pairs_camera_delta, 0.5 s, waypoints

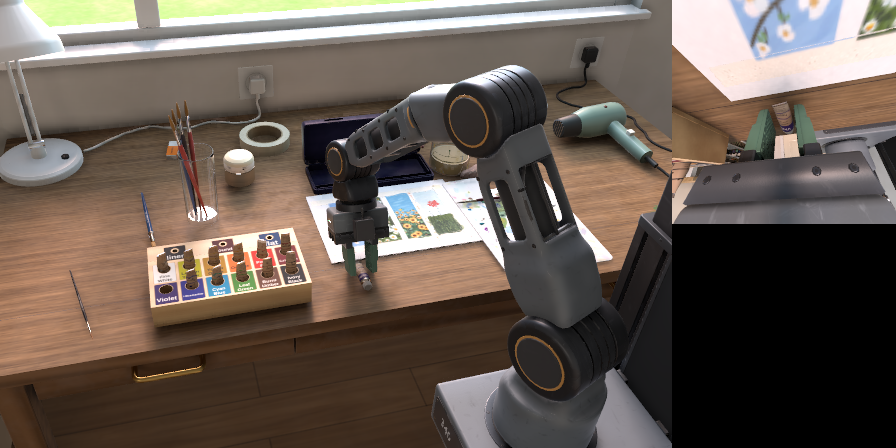R 43 71 1180, 8 96 27, 97 -14 21, 27. Base. Camera 794, 3 -79 -61

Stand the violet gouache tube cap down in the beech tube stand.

position x=-3 y=-9 z=+6 rotation rx=-34.6 ry=+4.9 rz=-7.9 | base forward=+0 left=+0 turn_left=+0.0
